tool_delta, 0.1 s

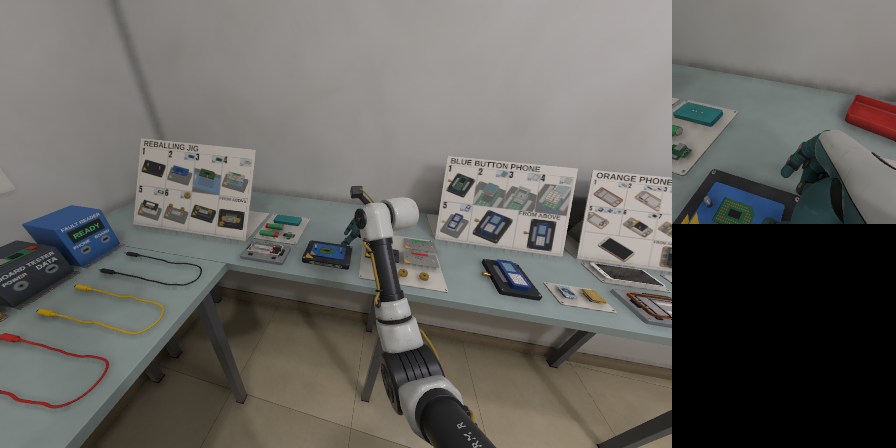R 52 397 557, -54 83 9, 18 1 98, 29, tips 15 17 124, 15 77 125, 7 44 74, -10 40 66, -21 39 59. Base. Camera 461, 3 53 85, 100 -5 0

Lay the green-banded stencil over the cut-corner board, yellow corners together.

R454522469500502499501t500499500i500500500m500500500r500500500l500500500
